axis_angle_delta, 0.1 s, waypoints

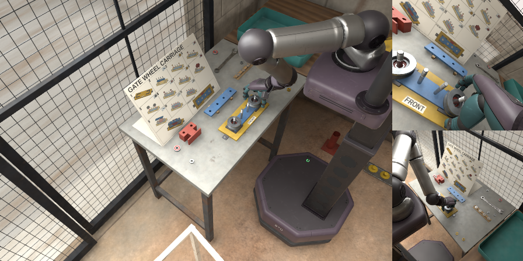R 358 74 844, 0 0 -100, 100 0 0, 74, tips 16 2 124, 24 91 125, 7 91 126, -10 41 60, -22 40 55. Base. Camera -75 898 1883, 42 -42 -81, -76 -65 -6

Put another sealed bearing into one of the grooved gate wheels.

position: 0.0 0.0 0.5; rotation: 0.01 0.96 -0.26 0.2; gripper: 7.4; thumb: 0.0 0.1 0.0; index: 0.0 0.0 0.0; middle: 0.0 0.0 0.0; ring: 0.0 0.0 0.5; little: 0.0 0.0 0.3
base: 0.0 0.0 0.0
